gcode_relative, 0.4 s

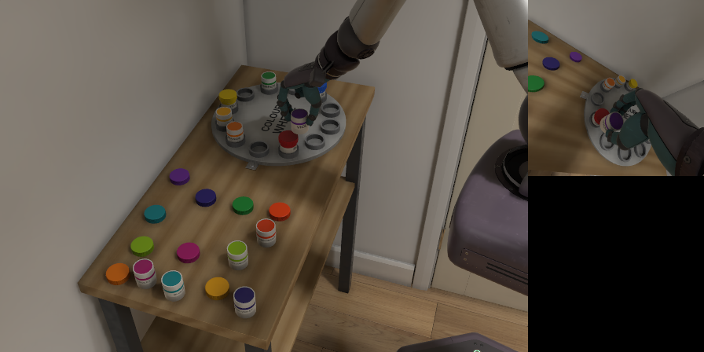R 542 -81 109, 0 0 -100, 100 3 0, 29, tips 15 25 124, 24 69 125, 6 69 125, -10 43 56, -22 41 51. Base. Camera 11 785 848, 44 -60 -66, -83 -56 -4

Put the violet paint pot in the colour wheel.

G91 G1 X-9.7 Y-84.1 Z-16.5 A0.0 B0.0 C-0.9 S14.4
